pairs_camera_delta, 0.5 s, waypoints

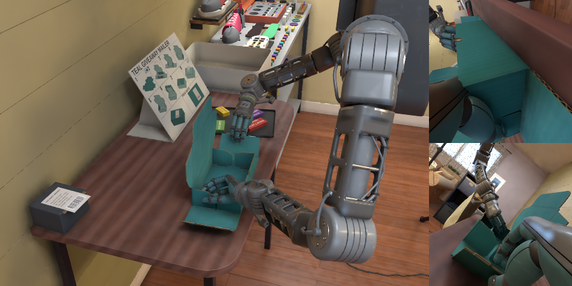R 94 -14 1604, -19 98 4, -23 0 -97, 20, tips 15 28 125, 21 62 126, 4 62 126, -12 63 121. L -20 164 1355, -87 33 36, -17 49 -86, 0, tips 11 -40 124, 19 -52 125, 4 -53 124, -13 -52 122. Base. Camera 1741, -2 -84 -54

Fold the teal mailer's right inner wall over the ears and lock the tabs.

R: position x=+1 y=-1 z=-2 rotation rx=+1.6 ry=+0.0 rz=+0.0 grip=-11 thumb thumb_x=+0 thumb_y=+1 thumb_z=-1 index index_x=+0 index_y=-11 index_z=+0 middle middle_x=+0 middle_y=-10 middle_z=+0 ring ring_x=+0 ring_y=-10 ring_z=+0 | L: position x=+0 y=+8 z=+3 rotation rx=-0.2 ry=-0.4 rz=+0.3 thumb thumb_x=+6 thumb_y=-24 thumb_z=-10 index index_x=+1 index_y=+13 index_z=-5 middle middle_x=+1 middle_y=+5 middle_z=-3 ring ring_x=+1 ring_y=+4 ring_z=-2 | base forward=+0 left=+0 turn_left=+0.0
